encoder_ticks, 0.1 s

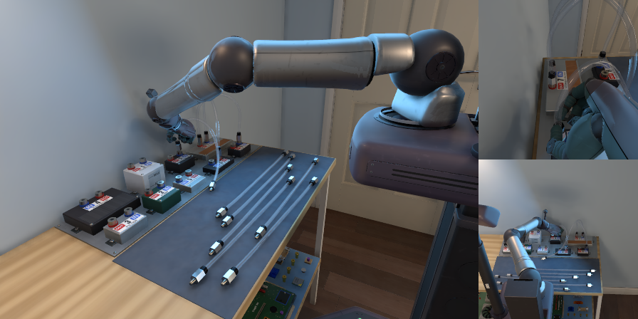R joints -26 89 -57 49 11 47 136, 773 -95 96, 56 -19 -81, -33 -95 0, 2, tips 17 33 107, 18 56 109, 7 44 74, -10 40 66, -21 39 60. Torso joints 755. Base. Camera 85 650 451, 46 -79 -40, -87 -49 -3
1754,3061,1394,2604,2171,2587,3598,2,17,33,107,18,56,109,7,44,74,-10,40,66,-21,39,60,755,0,0,2048

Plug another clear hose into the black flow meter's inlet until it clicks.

1758,3075,1395,2592,2172,2588,3606,0,20,54,94,23,36,94,7,44,71,-10,40,63,-20,39,57,755,0,0,2048
